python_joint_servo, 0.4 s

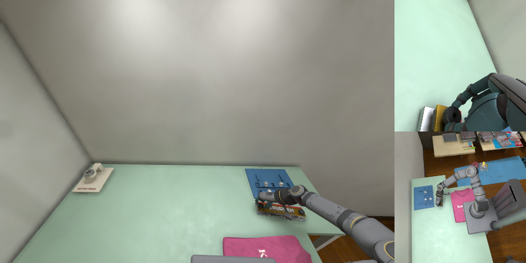R joints 88 63 57 108 -21 37 -84, 405 -157 846, 0 0 -100, 60 80 0, 10, tips 10 23 104, 17 55 105, 5 38 58. Torso joints 587. Base. Camera 27 161 1576, 81 3 -58, 3 -100 0
arm.servo_j([1.541, 1.101, 0.999, 1.888, -0.371, 0.651, -1.462])
arm.gripper.move(0.010)
arm.move_thumb(0.010, 0.023, 0.104)
arm.move_index(0.017, 0.055, 0.105)
arm.move_middle(0.005, 0.038, 0.058)
torso.move(0.587)
base.move(0.000, 0.000, 0.000)

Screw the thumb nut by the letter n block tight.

arm.gripper.move(0.015)
arm.move_thumb(0.016, 0.019, 0.104)
arm.move_index(0.012, 0.059, 0.105)
arm.move_middle(0.005, 0.038, 0.057)
